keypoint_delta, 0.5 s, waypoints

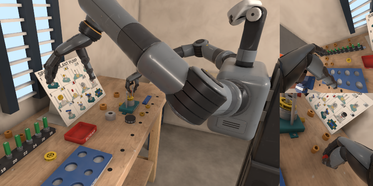R -27 564 1306, 0 100 -1, -98 0 -20, 7, tips 17 35 123, 25 60 125, 6 58 124, -14 43 56. L -197 216 593, 0 100 0, 98 0 20, 96, tips 17 13 122, 29 -106 123, 6 -107 125, -18 -107 121. Base. Camera 588, 2 41 91, 100 -5 0

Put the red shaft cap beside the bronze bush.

R500508500493500499507500502t501512496i499493497m500494497r500500500 L500500500 B500500500
